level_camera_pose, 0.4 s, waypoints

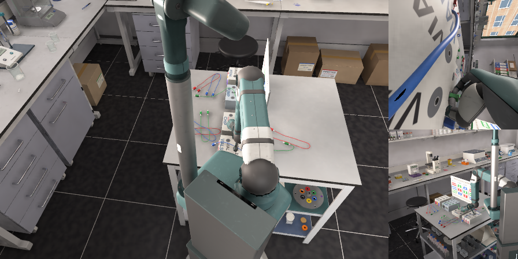R 193 1129 971, 53 69 50, -66 -3 75, 1, tips 17 35 106, 18 57 109, 7 45 62. Base. Camera 1173, -4 76 65, 100 5 0
R548782493553569550434497575001t500500500i500500500m500500500 B500500500

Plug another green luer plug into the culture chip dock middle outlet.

R548782493552569549433497575000t504517490i504483489m500500501
